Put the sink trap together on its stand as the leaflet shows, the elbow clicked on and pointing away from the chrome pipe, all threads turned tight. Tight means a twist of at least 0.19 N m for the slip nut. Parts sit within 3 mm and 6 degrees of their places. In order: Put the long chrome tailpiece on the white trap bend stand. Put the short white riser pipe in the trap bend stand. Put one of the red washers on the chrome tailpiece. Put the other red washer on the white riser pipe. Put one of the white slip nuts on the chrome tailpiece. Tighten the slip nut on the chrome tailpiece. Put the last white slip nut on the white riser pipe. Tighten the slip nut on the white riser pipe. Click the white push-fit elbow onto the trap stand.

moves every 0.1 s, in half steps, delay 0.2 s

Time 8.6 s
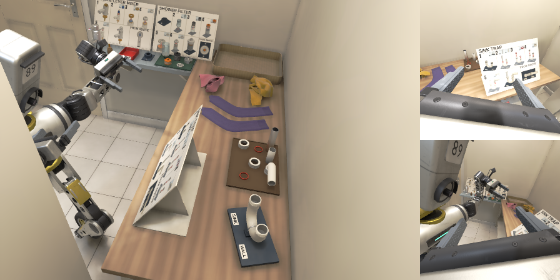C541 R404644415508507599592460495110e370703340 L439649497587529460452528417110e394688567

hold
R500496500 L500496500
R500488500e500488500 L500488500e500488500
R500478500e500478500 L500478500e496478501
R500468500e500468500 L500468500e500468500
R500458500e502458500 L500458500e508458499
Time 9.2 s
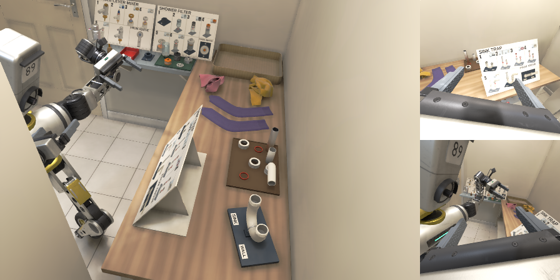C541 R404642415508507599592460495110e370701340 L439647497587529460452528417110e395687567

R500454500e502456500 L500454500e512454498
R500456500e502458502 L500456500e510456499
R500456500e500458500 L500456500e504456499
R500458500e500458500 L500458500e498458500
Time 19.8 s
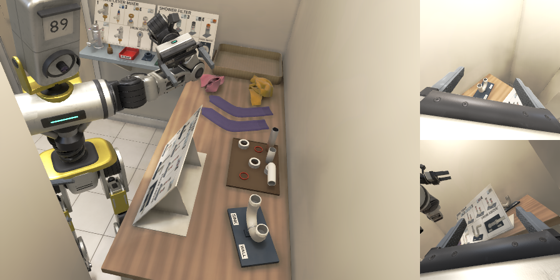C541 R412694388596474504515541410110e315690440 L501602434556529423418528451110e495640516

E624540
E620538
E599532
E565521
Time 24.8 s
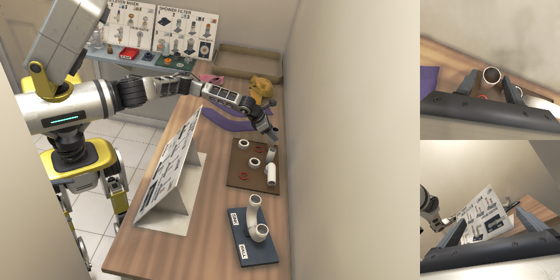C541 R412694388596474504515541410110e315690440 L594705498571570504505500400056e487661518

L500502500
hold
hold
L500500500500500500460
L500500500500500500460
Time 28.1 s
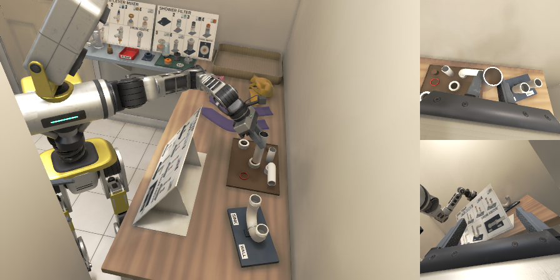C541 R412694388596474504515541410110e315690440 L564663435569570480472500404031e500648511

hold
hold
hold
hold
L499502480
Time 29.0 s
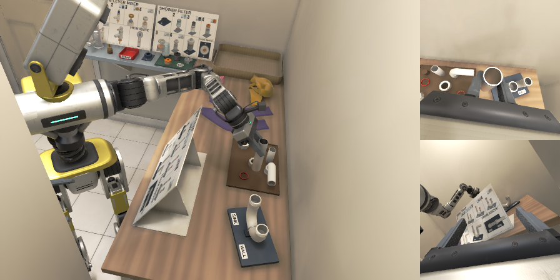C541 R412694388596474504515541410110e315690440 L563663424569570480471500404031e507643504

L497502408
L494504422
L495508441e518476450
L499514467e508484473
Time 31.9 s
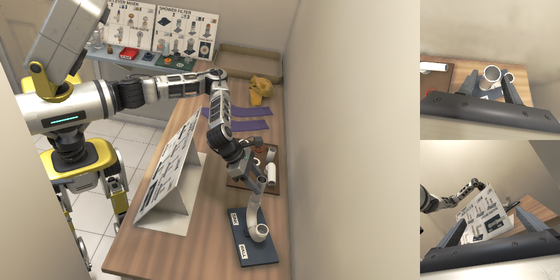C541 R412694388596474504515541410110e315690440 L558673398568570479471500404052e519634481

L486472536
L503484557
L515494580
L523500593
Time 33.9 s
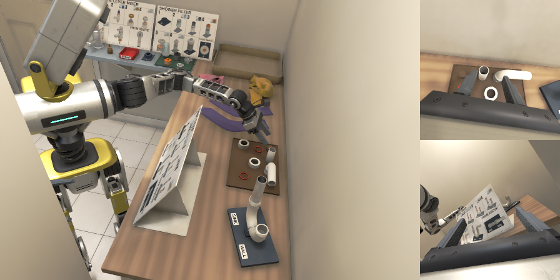C541 R412694388597474504515541410110e315690440 L581695479568570480472500404055e479660523

hold
hold
hold
hold
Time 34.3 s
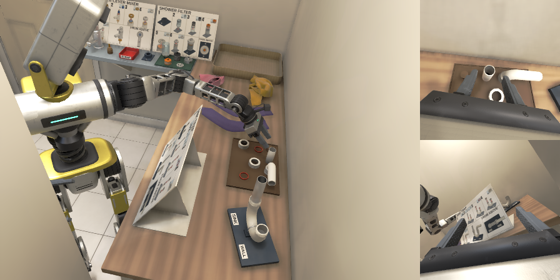C541 R412694388596474504515541410110e315690440 L583701481568570480472500404055e480661522

L509516497
L517534497
L523544496502498502500
L523546494
L521540493e521512483
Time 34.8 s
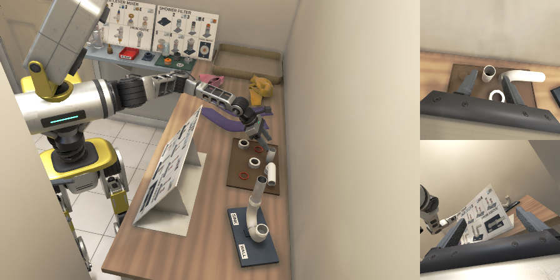C541 R412694388596474504515541410110e315690440 L585704480568570480472500404055e482661521

L519534495
L517530497
L513526496
L507516497
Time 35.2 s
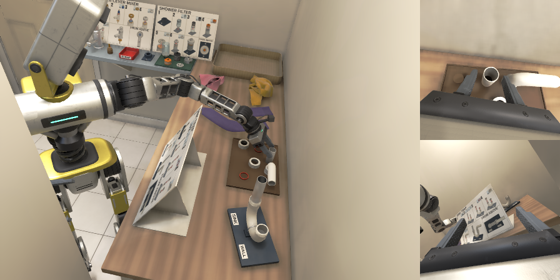C541 R412694388596474504515541410110e315690440 L590713479568571481473500404055e487663517

L504506499
hold
hold
L498500500500500500460
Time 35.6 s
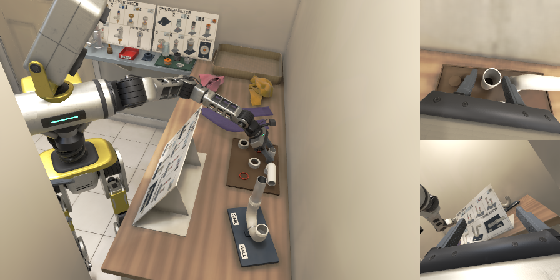C541 R412694388596474504515541410110e315690440 L592717478568571481473500404055e489663516

L498500500500500500460
L500500502500500500460
L500500500500500500490
L500498500500500500490
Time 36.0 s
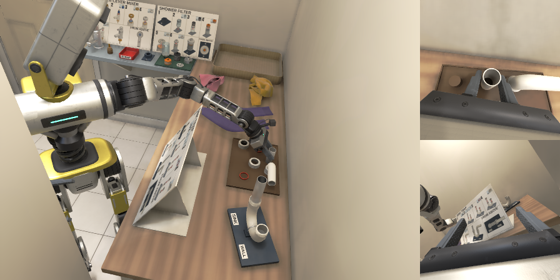C541 R412694388596474504515541410110e315690440 L592717478568571481473500404031e489663516

L500480500500500500490
L500460500
L500454500
L500456500
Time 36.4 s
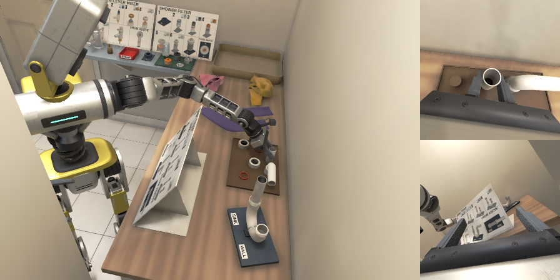C541 R412694388596474504515541410110e315690440 L592715478568571481473500404031e489662516

L500472500
hold
hold
hold
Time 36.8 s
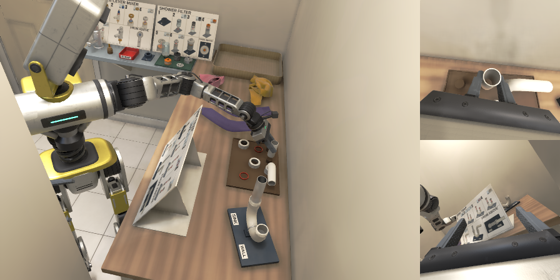C541 R412694388596474504515541410110e315690440 L592707478568571481473500404031e489659518

L500478490e500504498
L497454479
L494436463500502500500
L491428444
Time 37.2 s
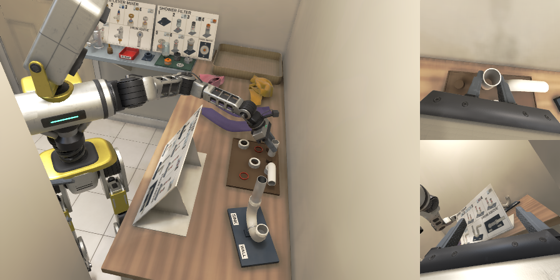C541 R412694388596474504515541410110e315690440 L591702476568571481473500404031e489659517

L489426431500502500500e522486489
L486430425e527486484
L485434420500504500500e531482481
L483438416e536478476
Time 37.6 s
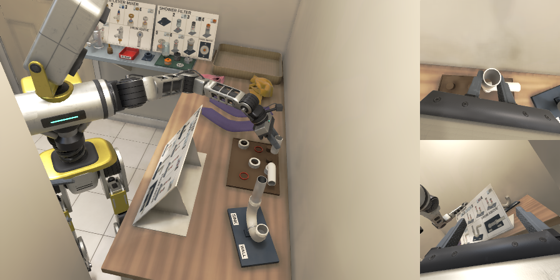C541 R412694388596474504515541410110e315690440 L589688464568571480471500404031e492657516

L482446412500504500500
L482452410500504500500
L481458408500506500500
L479460405500506500500
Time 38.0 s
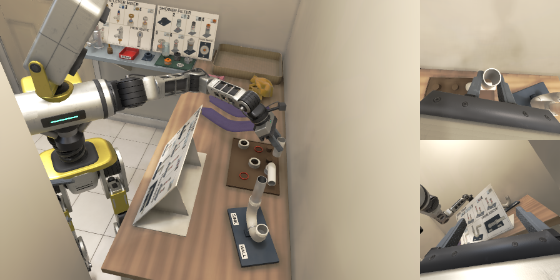C541 R412694388596474504515541410110e315690440 L584673443567571478468501405031e502650509

L477468403500506500500
L478474401500506502500
L476482399
L476490399498504500500
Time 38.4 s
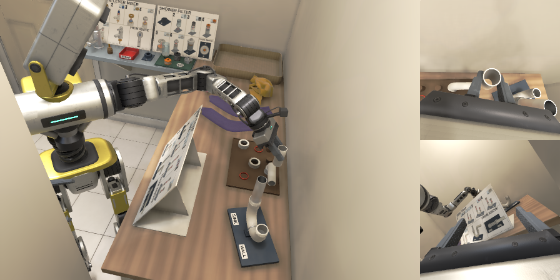C541 R412694388596474504515541410110e315690440 L579666421566571475464500407031e511640498

L474500399
L474506400500504500500
L475518403500504500500e522460427
L475530405500504500500e519468422
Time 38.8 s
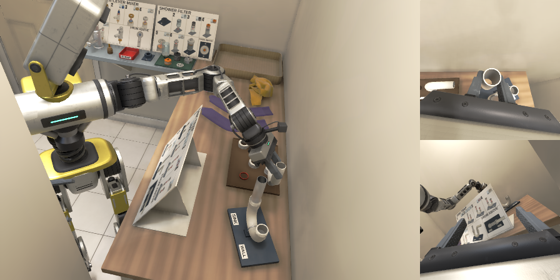C541 R412694388596474504515541410110e315690440 L573665401565571473462500407031e517634487

L476542411500504500500e515482421
L476558421e511490423
L481560440e507504442
L486556461498502500500e504510460
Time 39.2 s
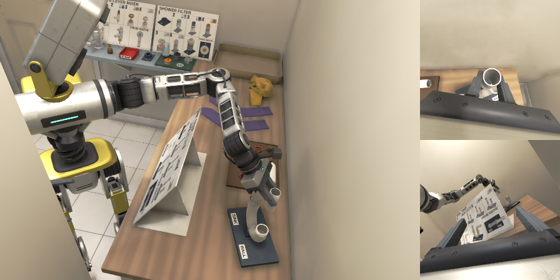C541 R412694388596474504515541410110e315690440 L567675379564571472460500408031e521626465

L493546483
L499532496
L500516500
hold
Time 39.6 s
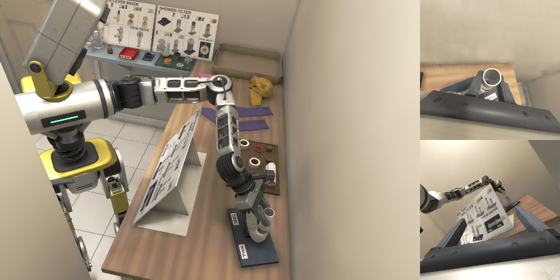C541 R412694388596474504515541410110e315690440 L565685374564571471459500409031e522628459

hold
L500506502
L500514502
L500518502
L500518500
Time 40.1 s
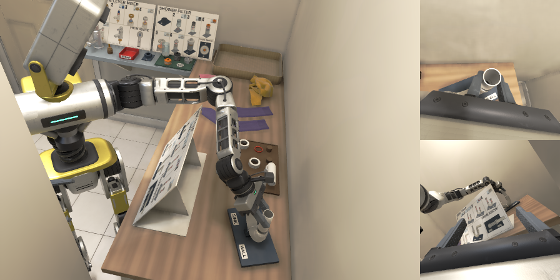C541 R412694388596474504515541410110e315690440 L565686374564571471459500409031e522629459

L500524500
L500534500
L500530500
L500520500
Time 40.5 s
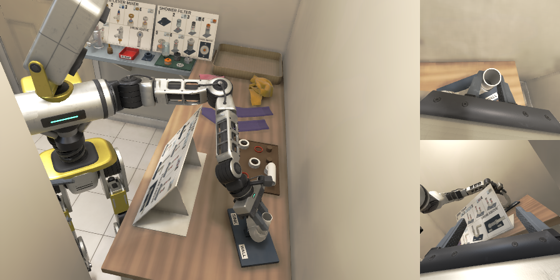C541 R412694388596474504515541410110e315690440 L565691374564571471459500409031e522631458

L500510500
hold
hold
L500502500500500500522
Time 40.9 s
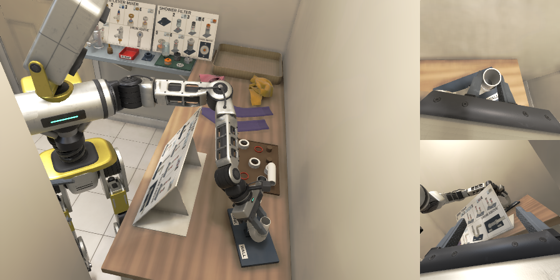C541 R412694388596474504515541410110e315690440 L565696374564571471459500409031e522632457

hold
L500500500
hold
L493488503
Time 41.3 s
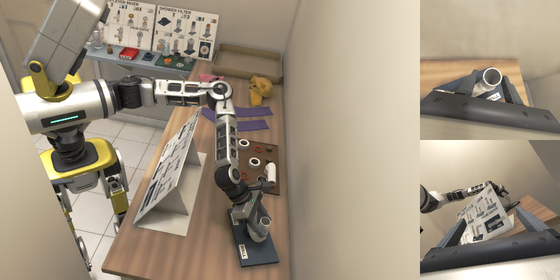C541 R412694388596474504515541410110e315690440 L565696374564571471459500409053e522633457

L480470509
L469454513
L465444515
L463442514e496478526
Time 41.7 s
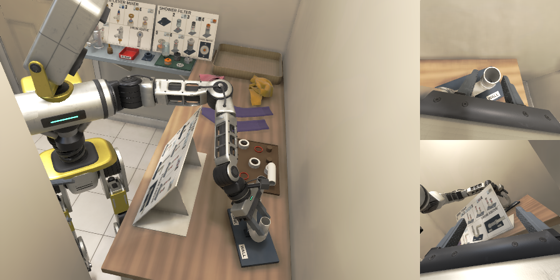C541 R412694388596474504515541410110e315690440 L563693375564571471459500409053e522632459

L463440516502500500500
L465444517
L471450516
L485448518
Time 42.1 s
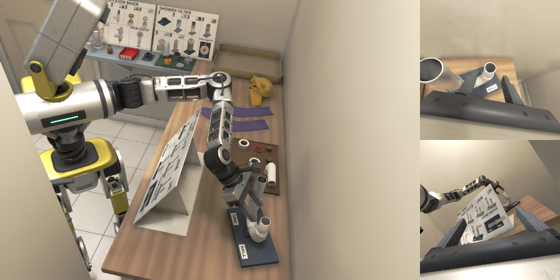C541 R412694388596474504515541410110e315690440 L555680378564571471459500409053e521628465

L501440529500498500500
L520432542
L533430558500496500500
L539436571
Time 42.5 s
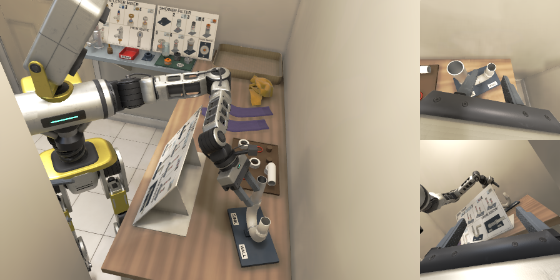C541 R412694387596474504515541410110e315690440 L552667383564571471459500409053e520626471

L541446582500496500500
L542458590500494500500
L540472594500494500500
L539488597500494500500
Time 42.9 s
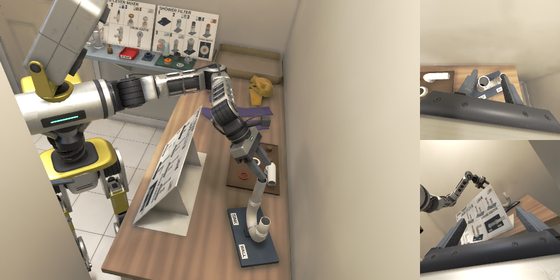C541 R412694388596474504515541410110e315690440 L561652401565571473462500407053e517631487

L536498601500494500500
L532510602502492500500e468550547
L528520602502492500500e467556543
L524530599500492500500
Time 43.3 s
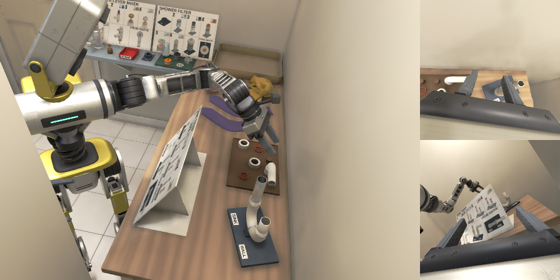C541 R412694388596474504515541410110e315690440 L569650420566571475466499406053e512639497

L520540599500490500500
L517546596500490498500
L516550592500492498500
L512556589500492500500e449548530
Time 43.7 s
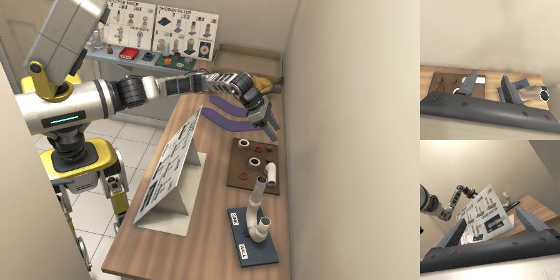C541 R412694388596474504515541410110e315690440 L575656442567571480472500404053e504651507

L508560588500492500500e447548526
L505566584500492500500e446542524
L503570582500492500500e446534522
L501572579500494500500e446532518
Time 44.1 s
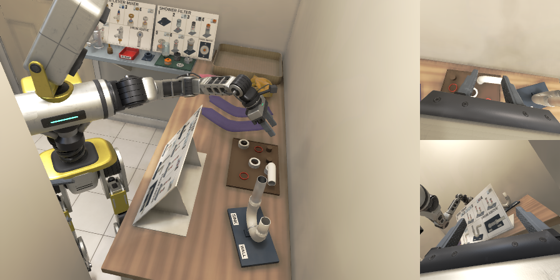C541 R412694388596474504515541410110e315690440 L578668463569571484477500403053e492661514

L498576575500494500500e447532514
L497580570e450530510
L495582568502496500500e454528507
L492584562e458512511
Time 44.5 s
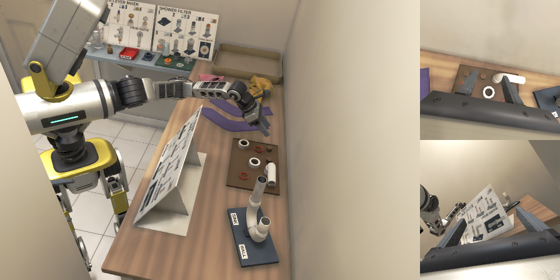C541 R412694388596474504515541410110e315690440 L578685480569571487482500402053e480669519

L491584553500496500500e464486521
L493572541e478468523
L498554526e493470517
L500532512500498500500e501482508
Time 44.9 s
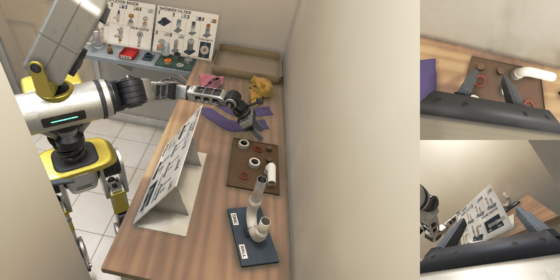C541 R412694388596474504515541410110e315690440 L577703494569571490485500401053e471671522

L499512504e501492504
hold
hold
hold
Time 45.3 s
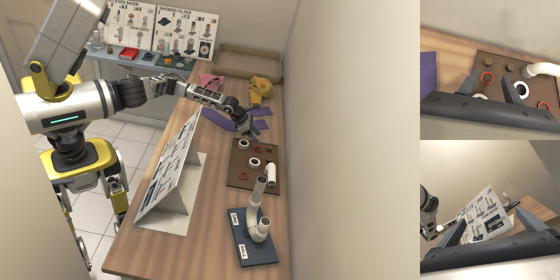C541 R412694388596474504515541410110e315690440 L577712498569571491486500401053e470667524

L509520497e511494498
L515540496e519490497
L514548498e521498493
L514546498
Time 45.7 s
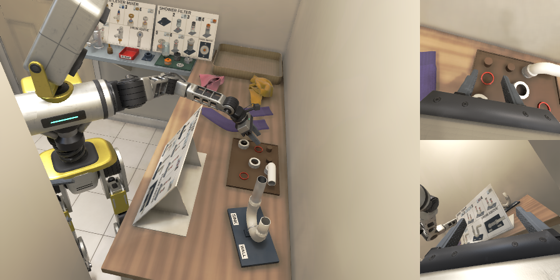C541 R412694388596474504515541410110e315690440 L578713497570571490486500401053e471666524

L512540498
L511532498
L504518499
L502506500
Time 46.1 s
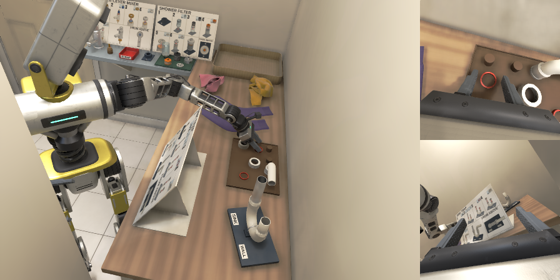C541 R412694388596474504515541410110e315690440 L581723497569571490486500401053e475667522

hold
L500500500
L500500500500500500460
L500500500500500500460
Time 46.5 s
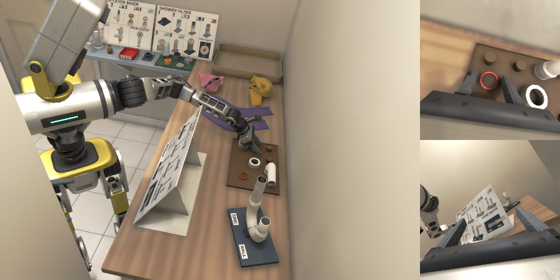C541 R412694388596474504515541410110e315690440 L582726497570571490486500401053e476668521

L500500500500500500462
hold
L500496500
L500480500
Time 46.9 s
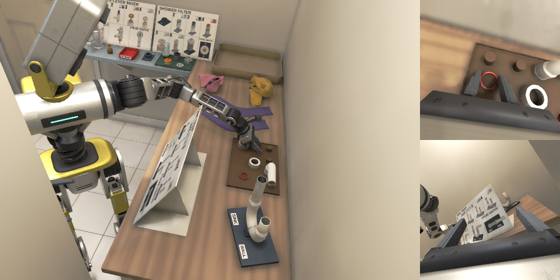C541 R412694388596474504515541410110e315690440 L582726497570571490486500401038e476668521

L498462500
L498454500
L500456500
L502474500
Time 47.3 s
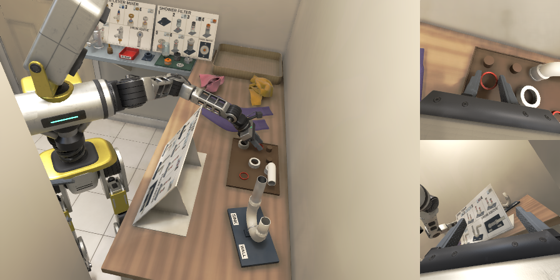C541 R412694388596474504515541410110e315690440 L581719497570571490486500401038e476665523

L502492500
hold
hold
L500476490e496500501
L500450478500502500500e500494502
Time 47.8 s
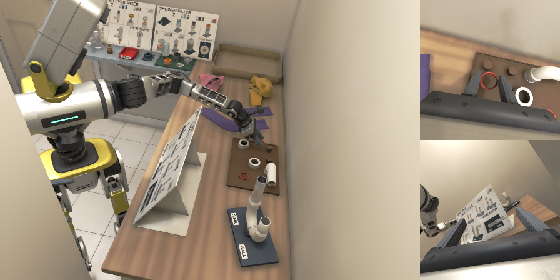C541 R412694388596474504515541410110e315690440 L582715497569571490486500401038e476663523

L499432459
L497422441500502500500
L495422428500504500500
L492426422e528486492
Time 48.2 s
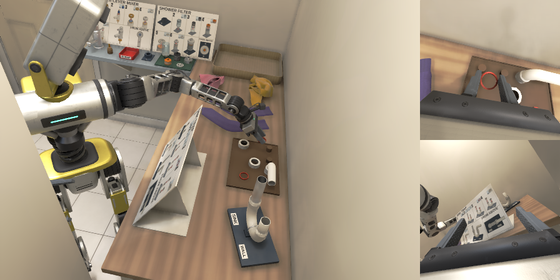C541 R412694388596474504515541410110e315690440 L581703490570571490485500401038e477660524

L491430418500504500500e534488487
L492434414500504500500e541486482
L488440409500506500500
L487444407500506500500
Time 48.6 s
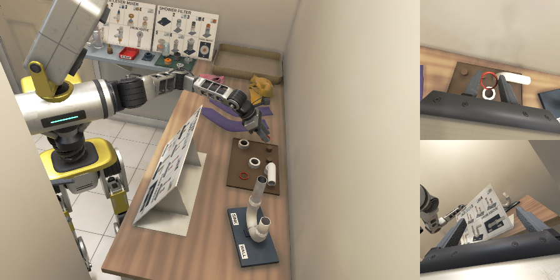C541 R412694388596474504515541410110e315690440 L579689475569571488483500401038e482658522

L485448404500506500500
L483450402500506500500
L482454402500506502500
L482456402500506502500
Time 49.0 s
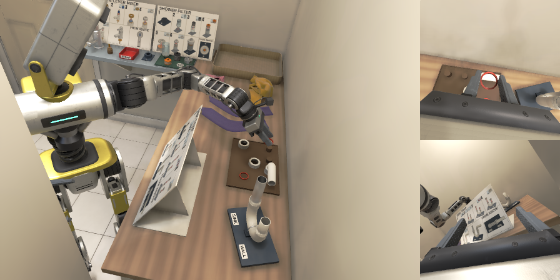C541 R412694388596474504515541410110e315690440 L576676454569571485479500402038e493652516

L480458401500506500500
L478462399
L476466399500504500500
L474470399500504500500
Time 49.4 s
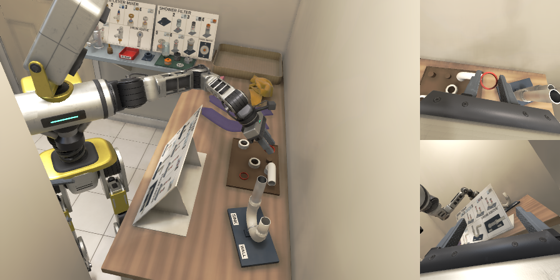C541 R412694388596474504515541410110e315690440 L571665429568571482474500403038e508642502

L472474400498504500500
L471480406
L476494425500502500500e521468443
L482510448e513476458
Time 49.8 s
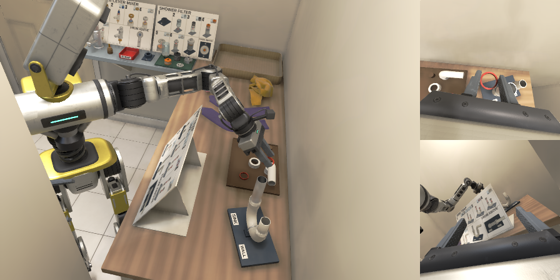C541 R412694388596474504515541410110e315690440 L564658407567571480472500404038e517633486

L492520474
L497526493
L500518500
hold
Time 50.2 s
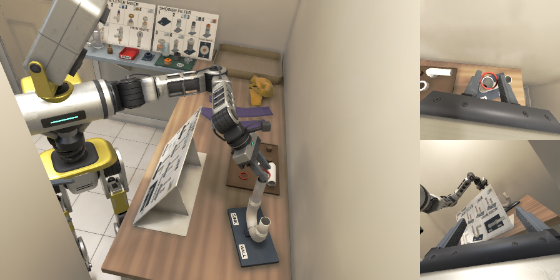C541 R412694387596474504515541410110e315690440 L561660398567571480471500404038e519630480

hold
hold
L500504502
L500506502
hold
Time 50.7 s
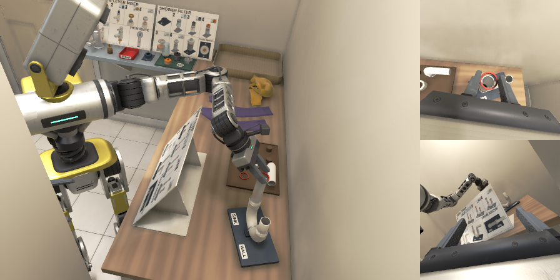C541 R412694388596474504515541410110e315690440 L561663398567571480471500404038e519631480

hold
hold
L498504498
L498508498
L500512500
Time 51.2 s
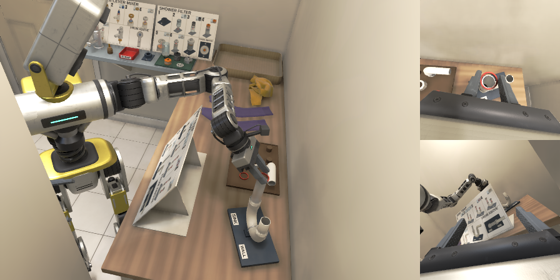C541 R412694388596474504515541410110e315690440 L561663398567571480471500404038e519631481

L500516500
L500532500
L500550500
L500564500
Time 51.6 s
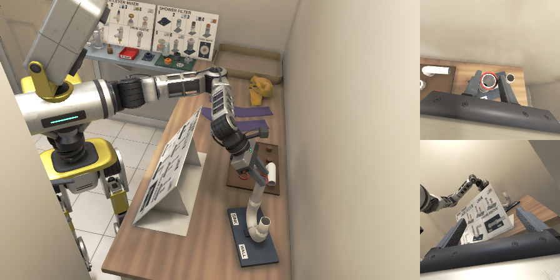C541 R412694388596474504515541410110e315690440 L560667398567571480471500404038e519632481

L500570500
L500570500
L500562500
L500544500
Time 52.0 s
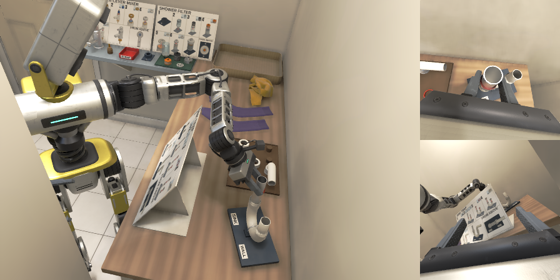C541 R412694388596474504515541410110e315690440 L560679398567571480471500404038e519634480

L500526500
L498514500
hold
hold
